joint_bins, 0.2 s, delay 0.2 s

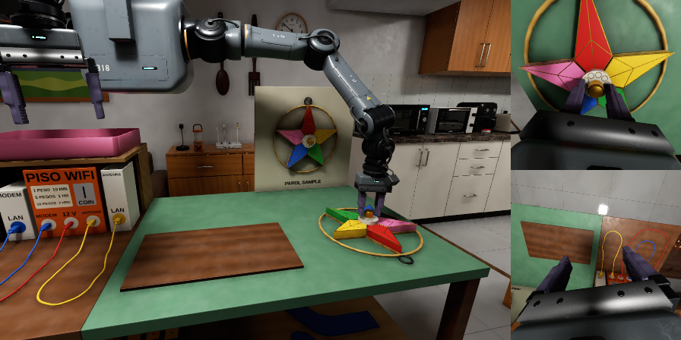R joints 120 4 -114 96 -62 26 -22, 458 36 377, 2 6 -100, 42 -91 -4, 94. L joints 40 90 -95 70 -37 16 -112, 203 731 63, 0 0 -100, -17 -99 0, 40. Torso joints 720. Base. Camera 885 326 396, -96 6 -27, 6 100 0

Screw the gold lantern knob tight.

128 128 128 128 128 128 128 255 125 128 131 128 128 128 217 109 128 128 128 128
